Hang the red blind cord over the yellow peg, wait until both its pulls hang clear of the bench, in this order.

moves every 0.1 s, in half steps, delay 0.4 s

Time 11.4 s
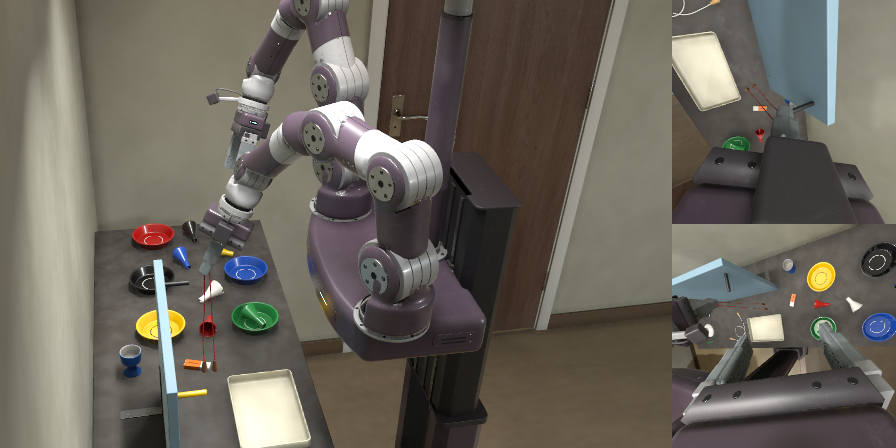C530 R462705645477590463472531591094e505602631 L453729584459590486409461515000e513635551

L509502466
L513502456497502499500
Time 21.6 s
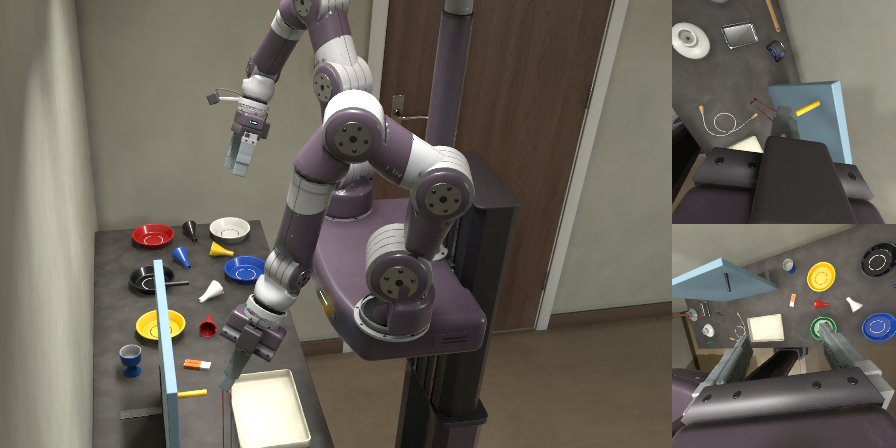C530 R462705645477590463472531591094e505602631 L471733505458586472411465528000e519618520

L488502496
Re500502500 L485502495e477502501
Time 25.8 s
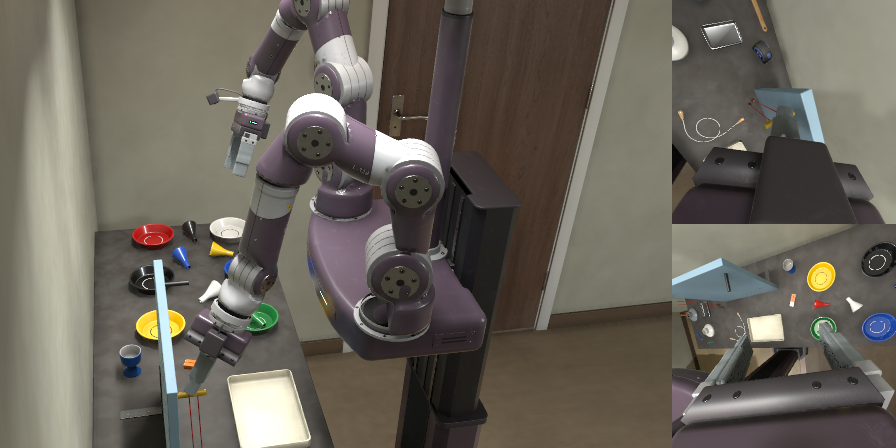C530 R462705645477590463472531591094e505603631 L457735503458586472411465528000e505620519

hold
hold
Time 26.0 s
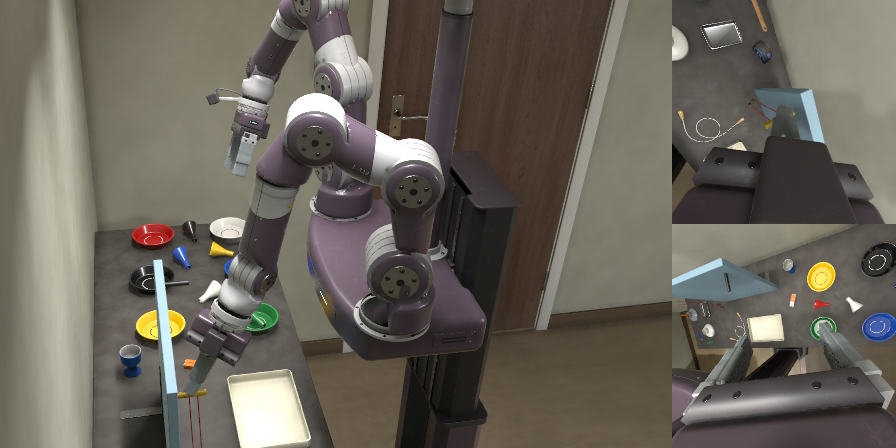C530 R462705645477590463472531591094e505603631 L457735503458586472411465528000e505620519

hold
hold
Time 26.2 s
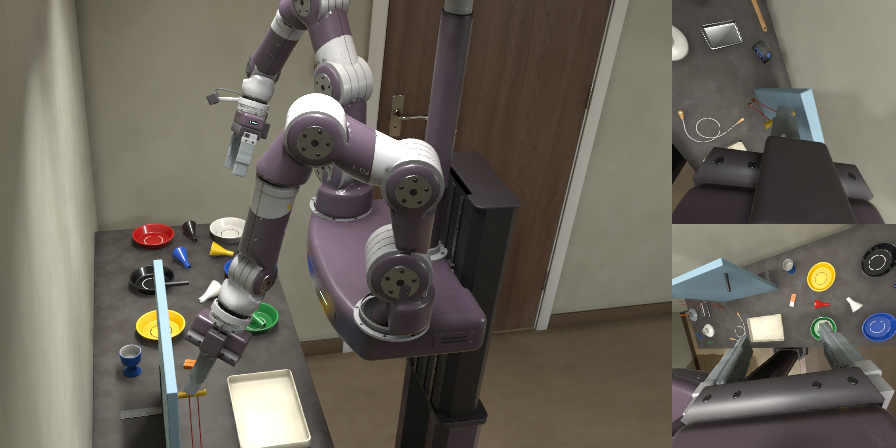C530 R462705645477590463472531591094e505603631 L457735503458586472411465528000e505620519

hold
hold
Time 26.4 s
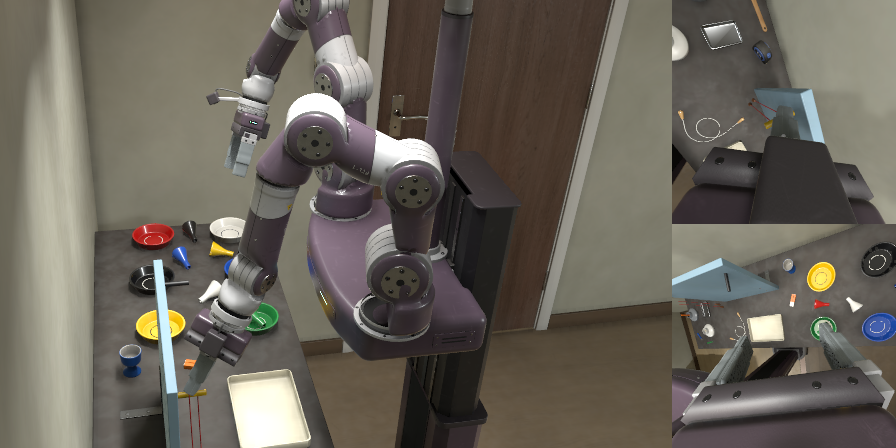C530 R462705645477590463472531591094e505603631 L457735503458586472411465528000e505621519

hold
hold
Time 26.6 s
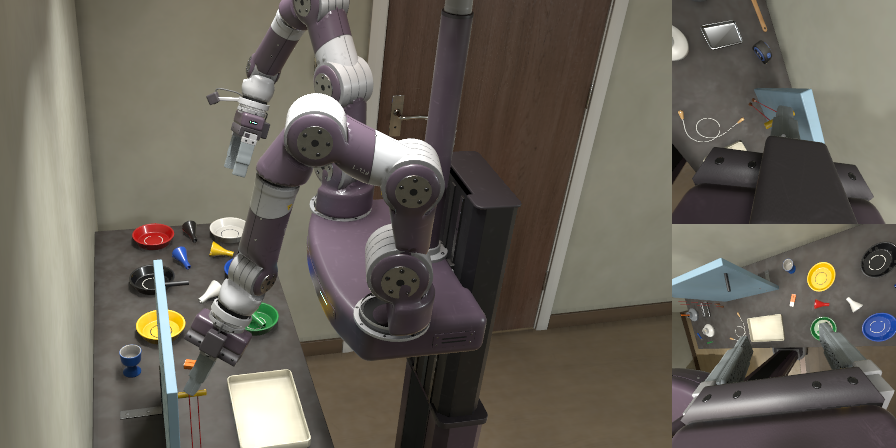C530 R462705645477590463472531591094e505603631 L457735503458586472411465528000e505620519

hold
hold
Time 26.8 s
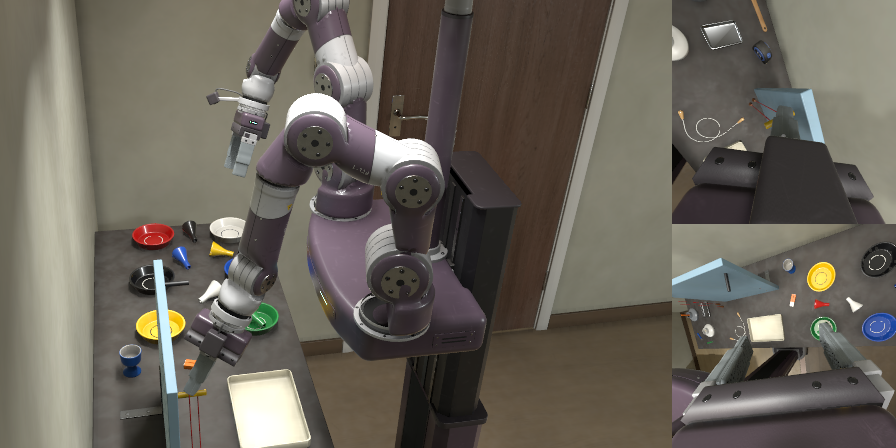C530 R462705645477590463472531591094e505603631 L457735503458586472411465528000e505621519

hold
hold
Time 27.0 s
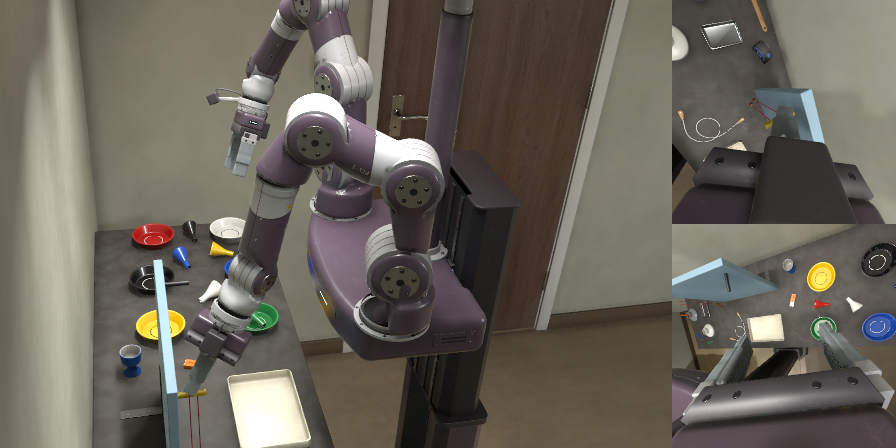C530 R462705645477590463472531591094e505603631 L457735503458586472411465528000e505620519

hold
hold
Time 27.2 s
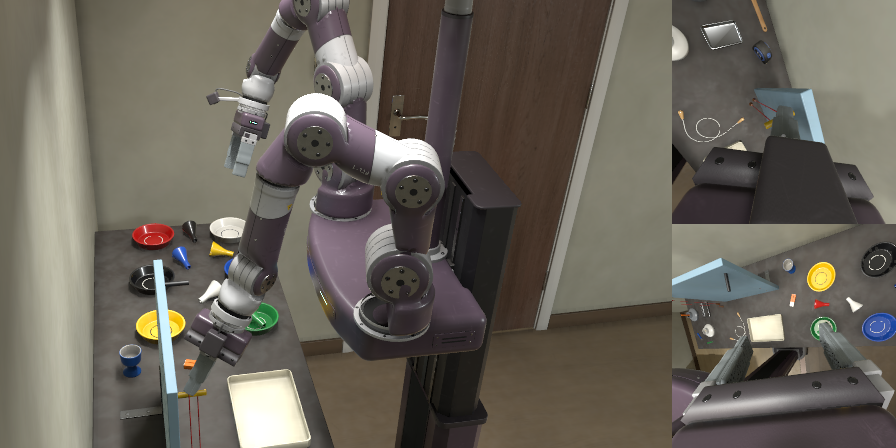C530 R462705645477590463472531591094e505603631 L457735503458586472411465528000e505620519

hold
hold
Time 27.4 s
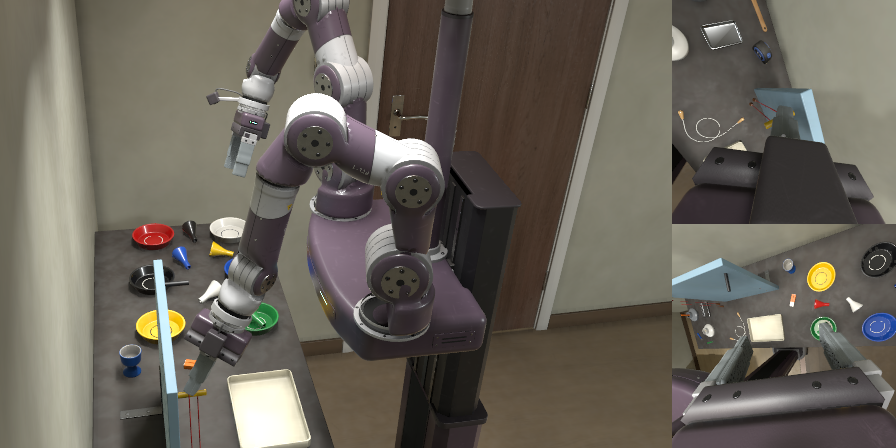C530 R462705645477590463472531591094e505603631 L457735503458586472411465528000e505620519

hold
hold
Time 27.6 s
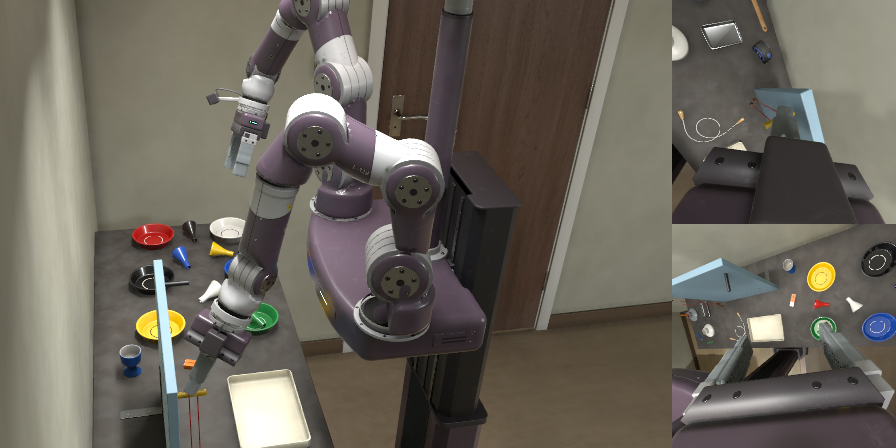C530 R462705645477590463472531591094e505603631 L457735503458586472411465528000e505620519

hold
L502500499500500500512
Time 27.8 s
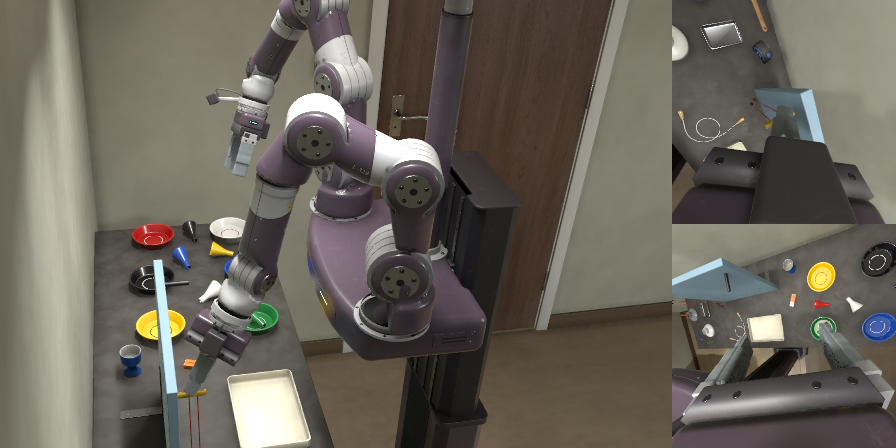C530 R462705645477590463472531591094e505603631 L457735503458586472411465528000e505620519

hold
hold
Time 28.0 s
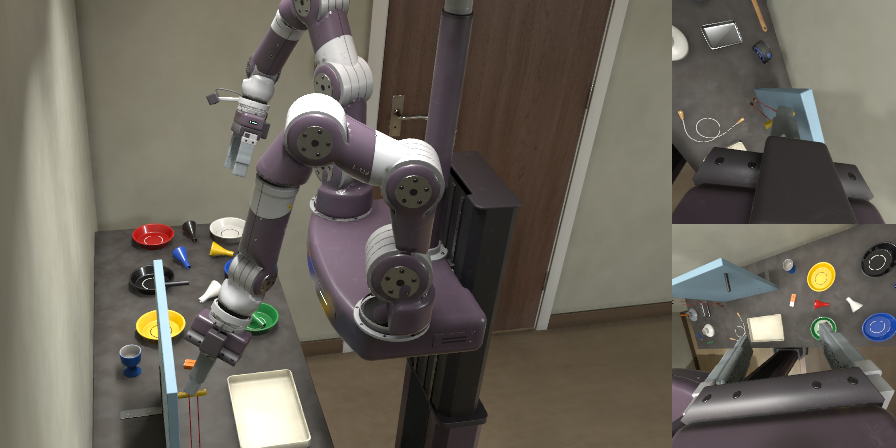C530 R462705645477590463472531591094e505603631 L457735503458586472411465528000e505620519

hold
L504494500
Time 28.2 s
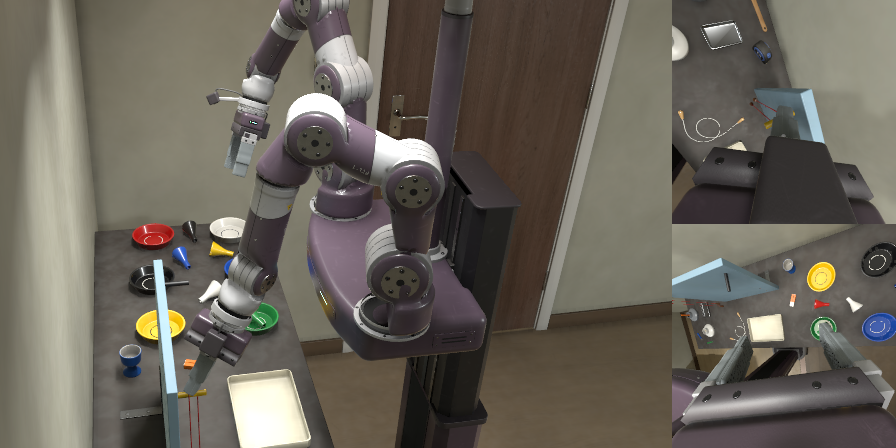C530 R462705645477590463472531591094e505603631 L457735503458586472411465528000e505620519

L512478504
L521466510500500500514
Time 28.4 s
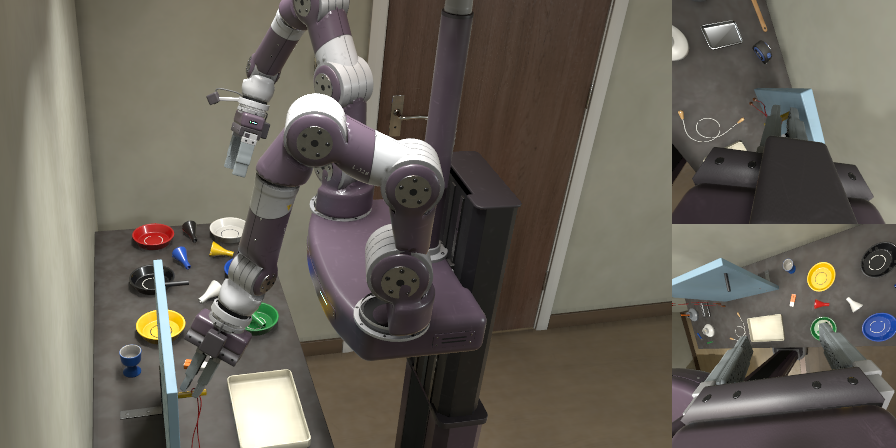C530 R462705645477590463472531591094e505603631 L457735503458586471411465528012e505621519

L533462515
L545464519500500500531
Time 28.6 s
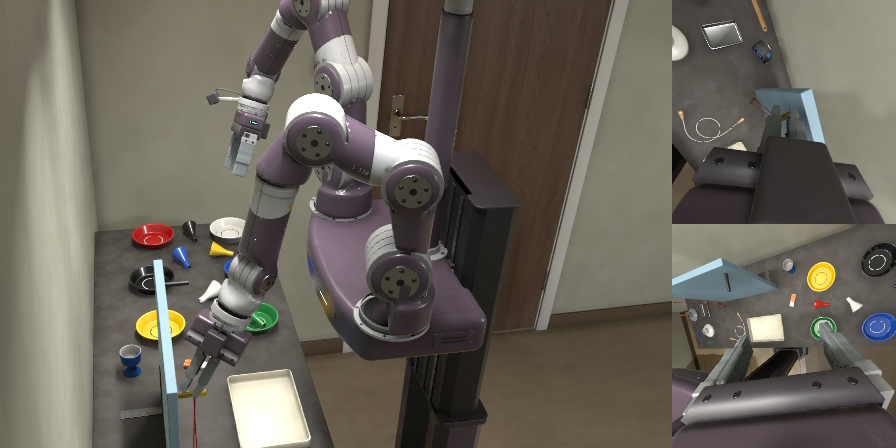C530 R462705645477590463472531591094e505603631 L457735503458586471411465528012e505621519

Re500502500 L558466525e544464513
L567468526500500500527e548466512
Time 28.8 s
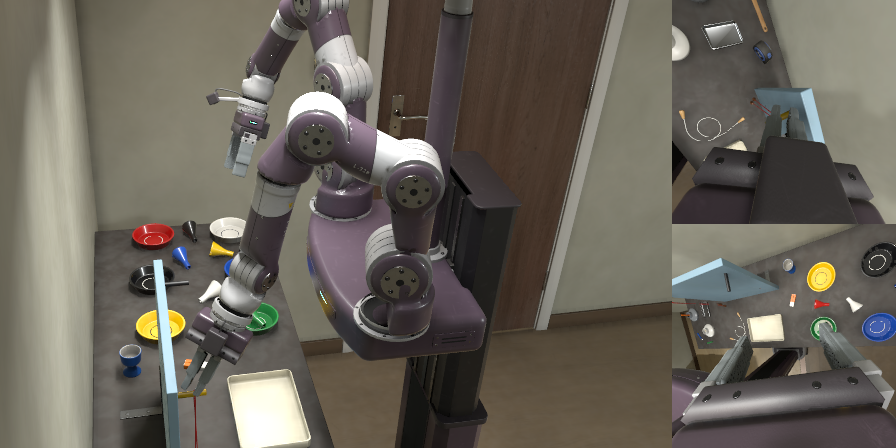C530 R462705645477590463472531591094e505603631 L458734504458586471411465528012e506619519

L568472525
L559478522499500498511
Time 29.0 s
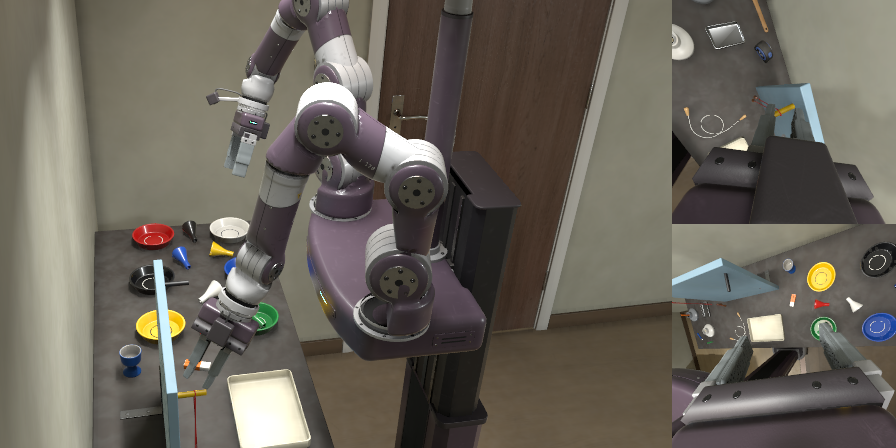C530 R462705645477590463472531591094e505603631 L461730505458586472411465528026e510615520

L546482516
L530488510
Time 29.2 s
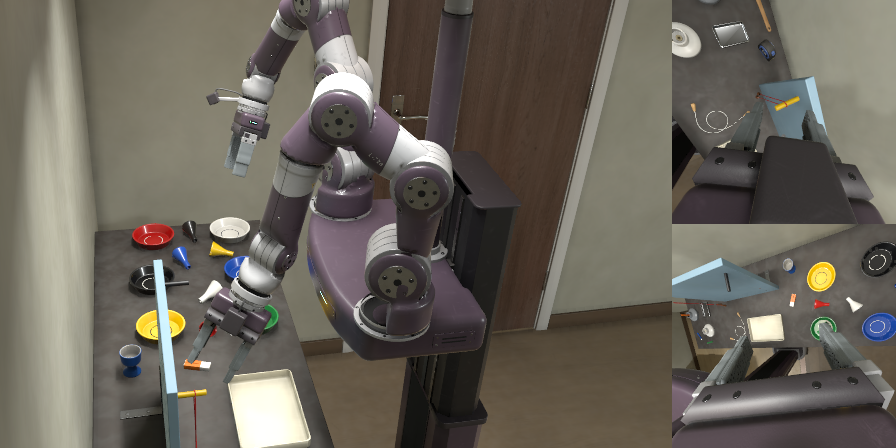C530 R462705645477590463472531591094e505603631 L466726508457586472411465528057e515612522

L514496503
L504500500
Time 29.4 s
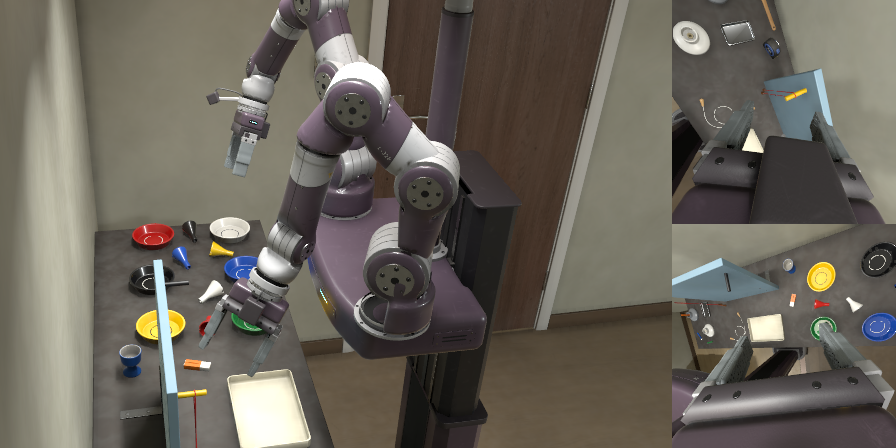C530 R462705645477590463472531591094e505602631 L473723511457586472411464528082e521608523

hold
hold
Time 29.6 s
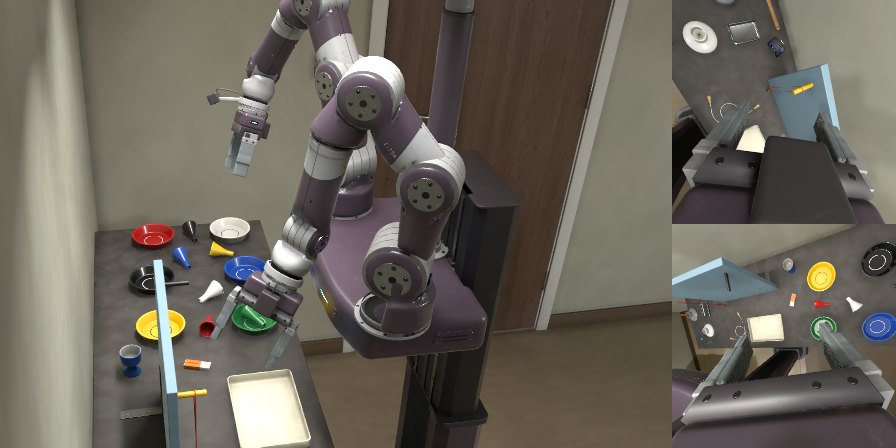C530 R462705645477590463472531591094e505602631 L478721513457586471411465528094e525606524

hold
hold
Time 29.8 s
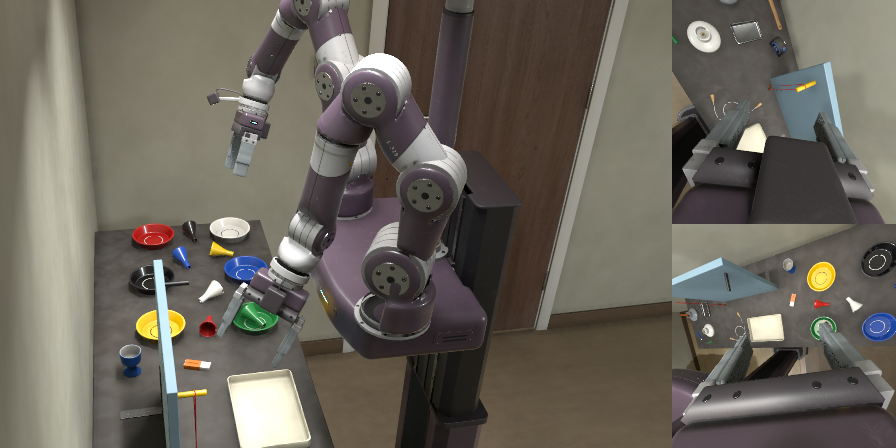C530 R462705645477590463472531591094e505602631 L480720514457586471411465528094e526605524

hold
hold
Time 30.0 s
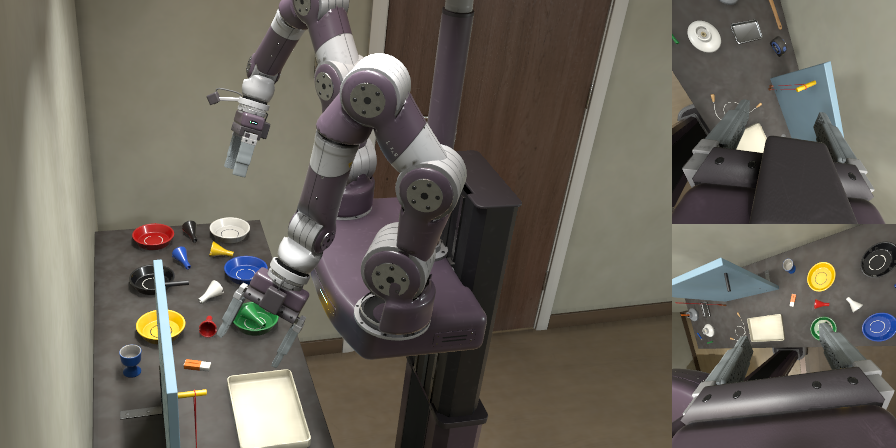C530 R462705645477590463472531591094e505602631 L480720514458586471411465528094e526605524

hold
hold
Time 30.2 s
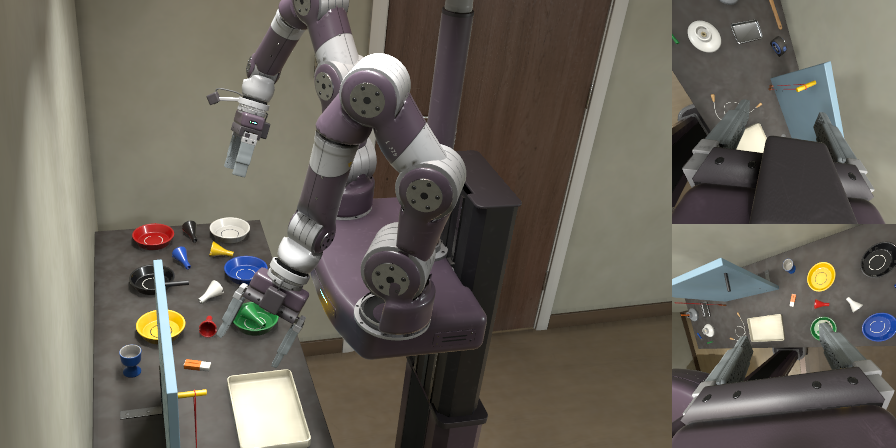C530 R462705645477590463472531591094e505602631 L480720514458586471410465528094e526605524

hold
hold
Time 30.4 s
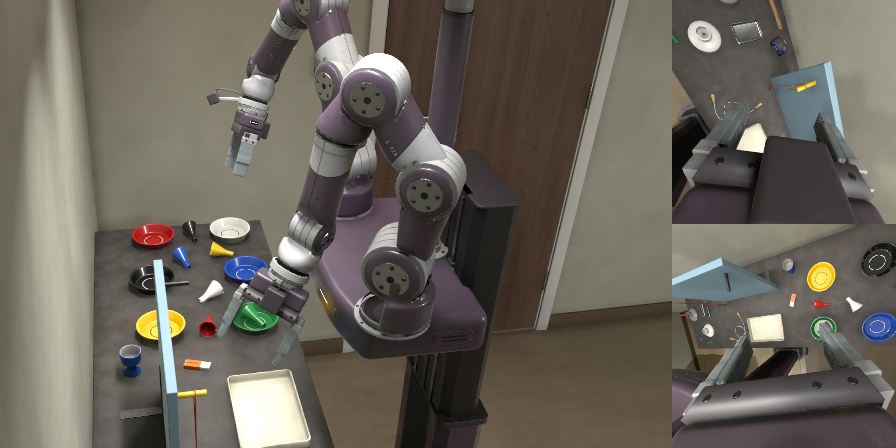C530 R462705645477590463472531591094e505602631 L480720514458586471410465528094e526605524

hold
hold
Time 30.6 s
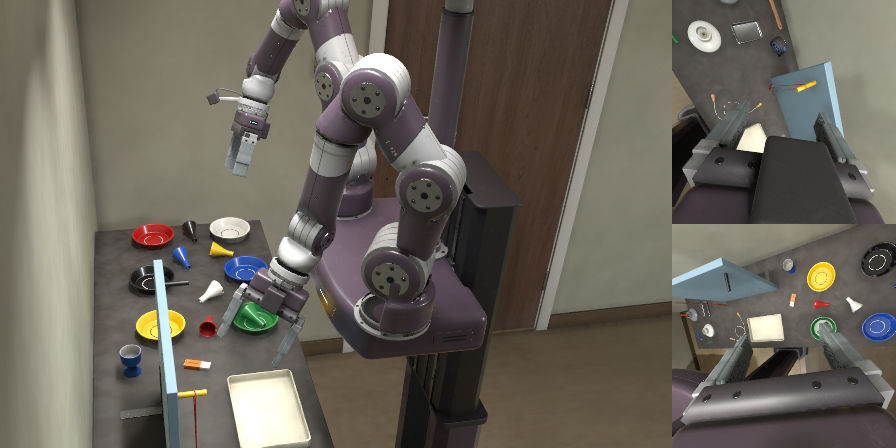C530 R462705645477590463472531591094e505602631 L480720514458586471410465528094e526605524

hold
hold
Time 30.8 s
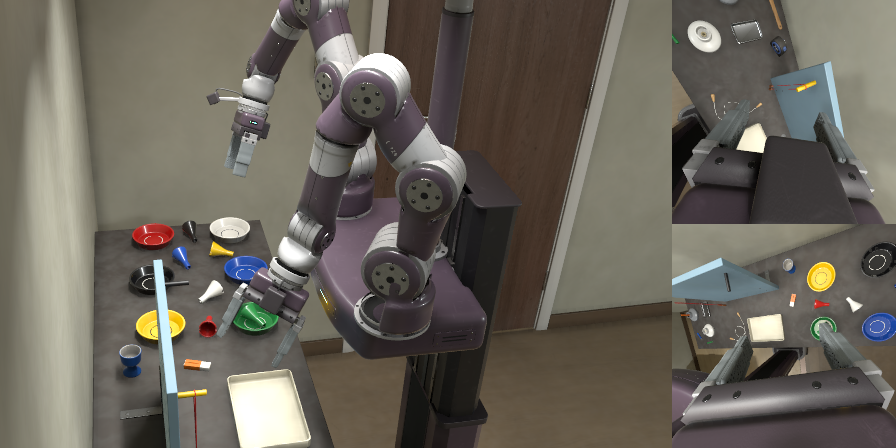C530 R462705645477590463472531591094e505602631 L480720514458586471410465528094e526605524

hold
hold
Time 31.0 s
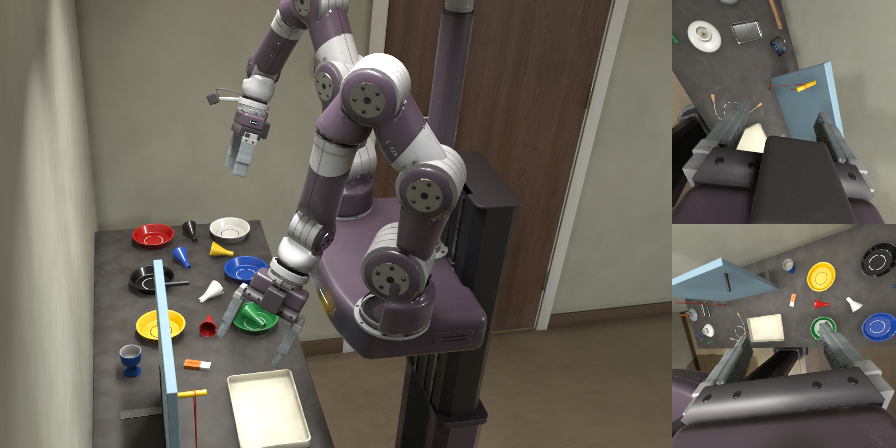C530 R462705645477590463472531591094e505602631 L480720514458586471410465528094e526605524

hold
hold
